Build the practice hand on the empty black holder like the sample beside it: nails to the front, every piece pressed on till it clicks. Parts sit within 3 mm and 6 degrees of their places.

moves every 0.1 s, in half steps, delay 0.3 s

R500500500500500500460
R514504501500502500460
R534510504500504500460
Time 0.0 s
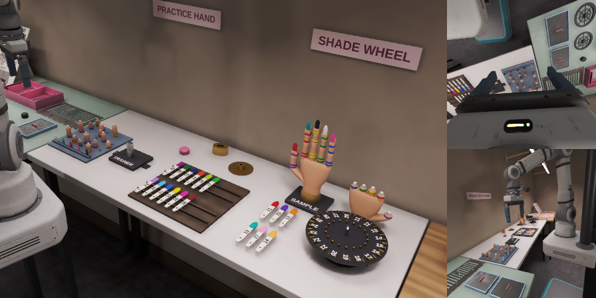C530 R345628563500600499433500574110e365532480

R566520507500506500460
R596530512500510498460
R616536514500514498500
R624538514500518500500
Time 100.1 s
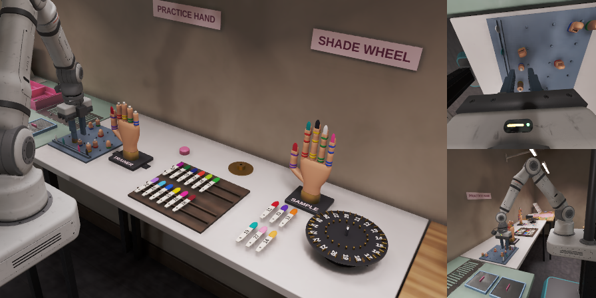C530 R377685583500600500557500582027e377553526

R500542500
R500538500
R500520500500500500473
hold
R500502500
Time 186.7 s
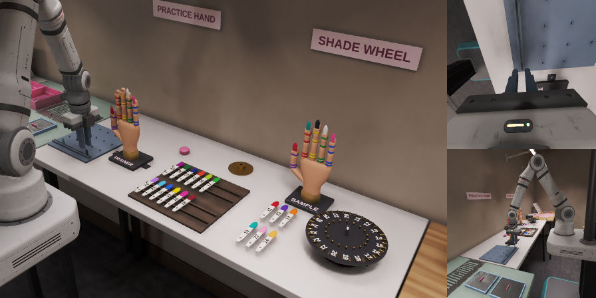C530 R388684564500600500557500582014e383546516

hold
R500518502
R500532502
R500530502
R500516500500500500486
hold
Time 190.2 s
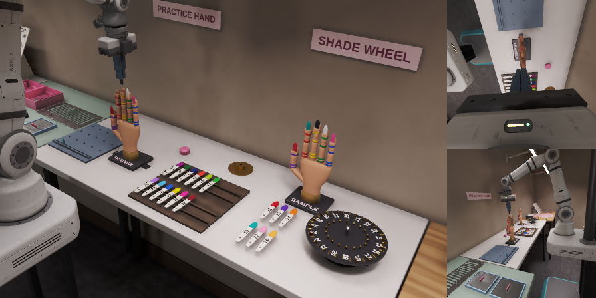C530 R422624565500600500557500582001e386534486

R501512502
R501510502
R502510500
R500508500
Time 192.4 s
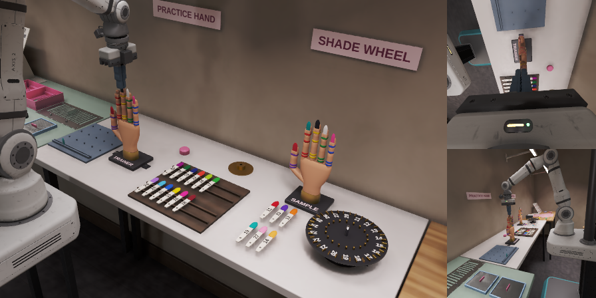C530 R422631565500600500557500582001e387535488

hold
R496486501
R489460504
R461454509
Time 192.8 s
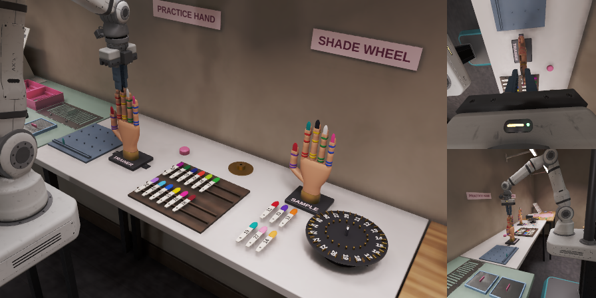C530 R422631565500600500557500582014e387535488

R423474521
R394508531
R385542535
R388566534
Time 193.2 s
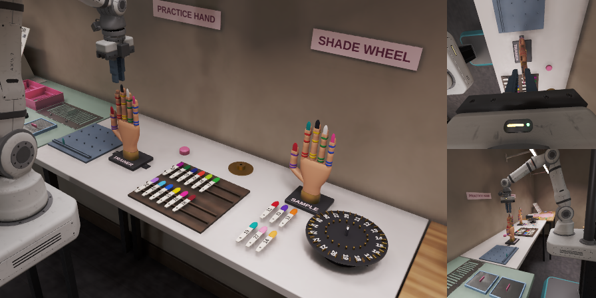C530 R416624567500600500557500582014e384534485

R392580533
R396588532
R401594529501500502500
R408600526
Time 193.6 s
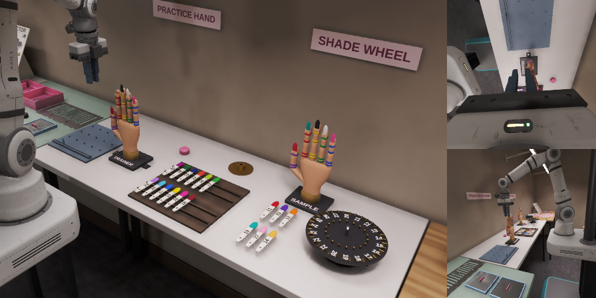C530 R392634574501600500557500582014e380535492

R414604525
R428614520
R452622514
R475616509
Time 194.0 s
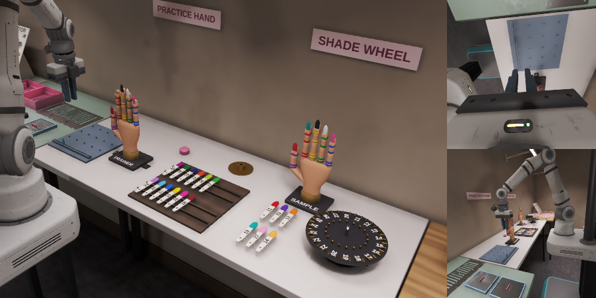C530 R372654579501600500557500582014e374541507

R491596504
R498562500
R500526498
hold
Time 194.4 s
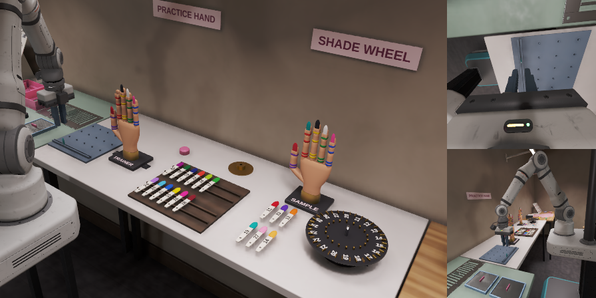C530 R362678582500600499557500582014e369550523

hold
hold
hold
hold
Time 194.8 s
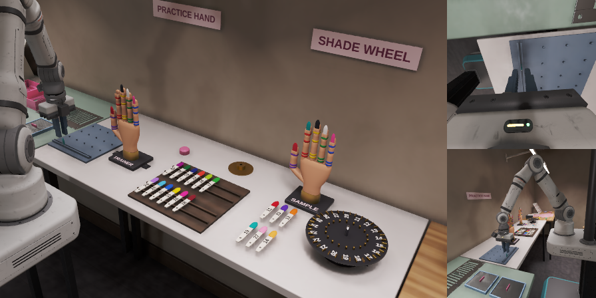C530 R362684582500600500557500582014e369552525

hold
R500518500
R500534500
R500530500
R500516500500500500486
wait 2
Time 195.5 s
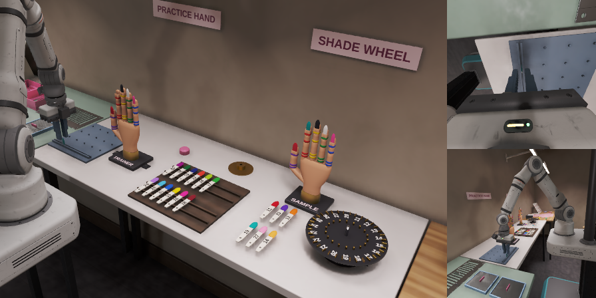C530 R362689582500600500557500582014e369555528

R500500500
hold
hold
R500496500
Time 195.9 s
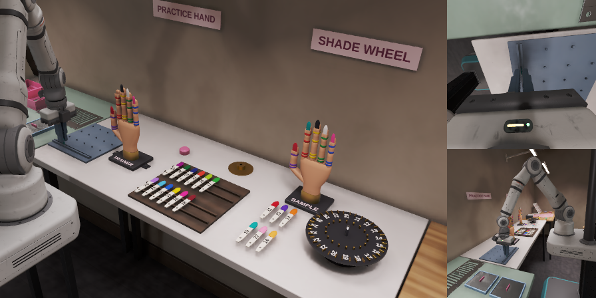C530 R362690582500600500557500582002e369555529

R502480499
R509458498
R528430492
R548410486
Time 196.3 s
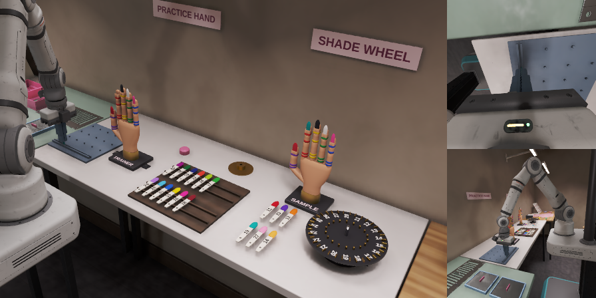C530 R362688582500600500557500582001e369554527

R563400484
R572398482
R576400481
R578402481
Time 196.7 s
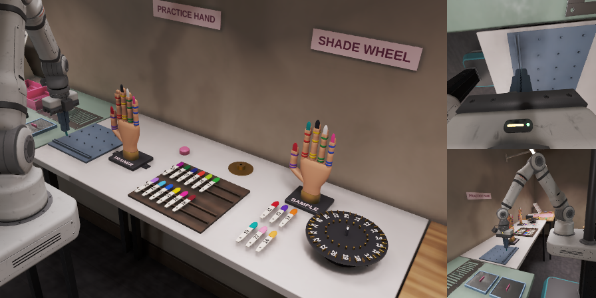C530 R370673580500600500557500582001e375545515

R578406481
R580406482
R583408480
R585410479
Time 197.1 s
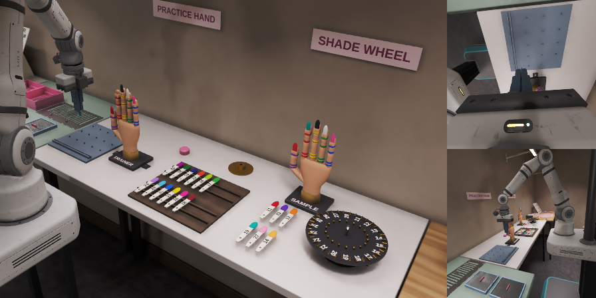C530 R386652576500600500557500582001e380538499

R587418479
R585432479
R568466483
R545496490
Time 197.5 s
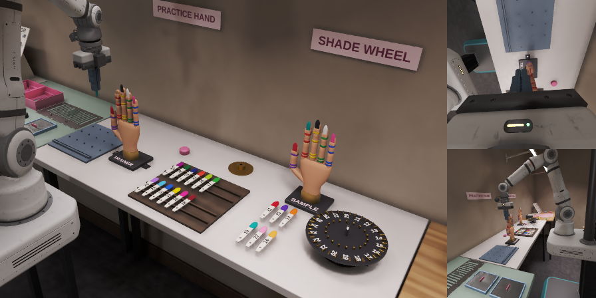C530 R404632572499600500557500582001e383535489

R521506497
hold
hold
R500500500
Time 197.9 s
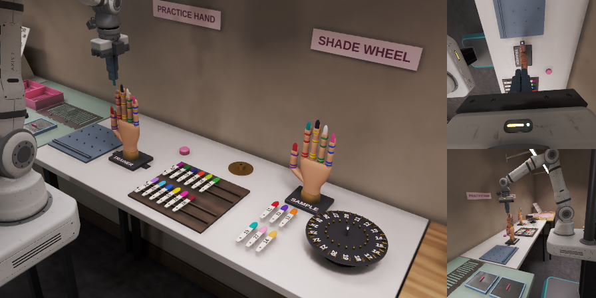C530 R417626569499600500557500582001e386534488

hold
hold
hold
R499508498
R497518497500502500500
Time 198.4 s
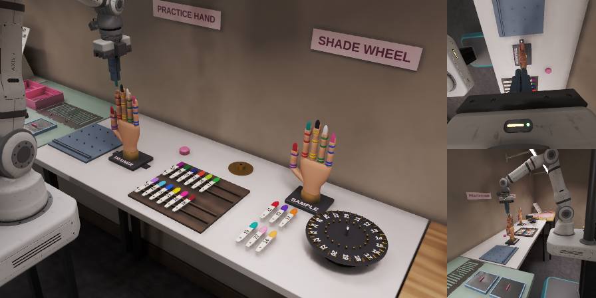C530 R417626569500600500557500582001e386534488

R497522497
R500522500
R502518500
R501512502
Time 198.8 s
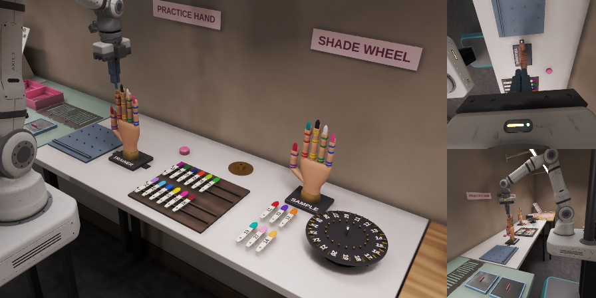C530 R417629569500600500558500582001e386535488

R500510502
R500512500
R500510500
R500506500
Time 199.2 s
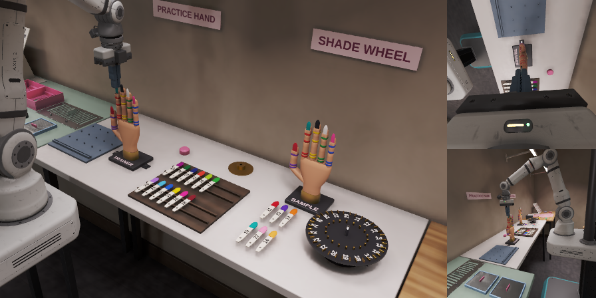C530 R417632569500600500558500582001e386535490

hold
hold
R500508500
R500514500
R500518500
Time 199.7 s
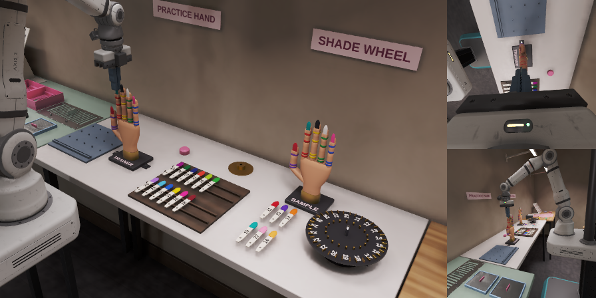C530 R417634569500600500558500582001e387535490

R500522500
hold
hold
R500514500
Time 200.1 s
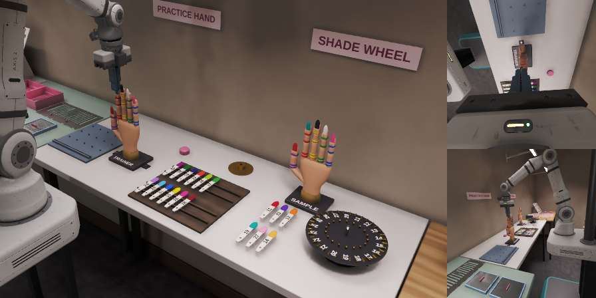C530 R417634569500600501558499582001e387535491

R500506500
R500504500
hold
R500502500
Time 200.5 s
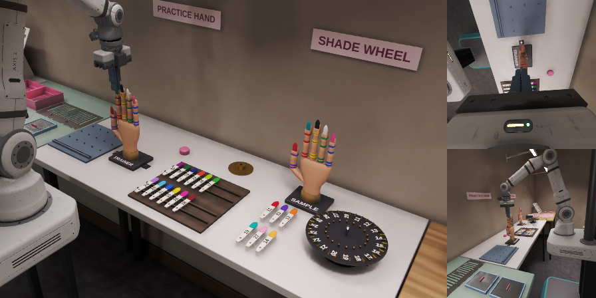C530 R417634569500600500558500582001e386535490

hold
hold
R500502500500500500513
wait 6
R500502500
hold
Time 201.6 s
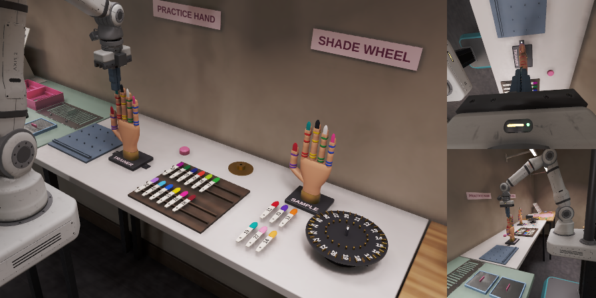C530 R417634569500600500558500582002e387535490

hold
R500490500
R500470500
R497454487
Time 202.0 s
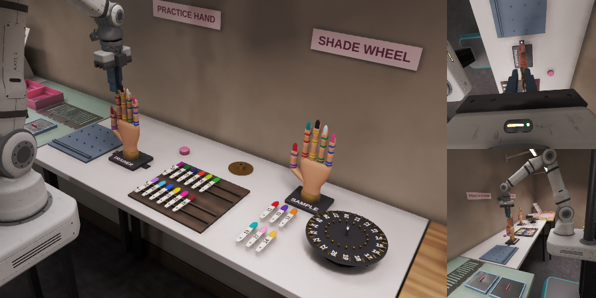C530 R417634569500600500558500582014e387535491

R491446467
R485454439500500500540
R477468413500500500540
R472484399498500500540
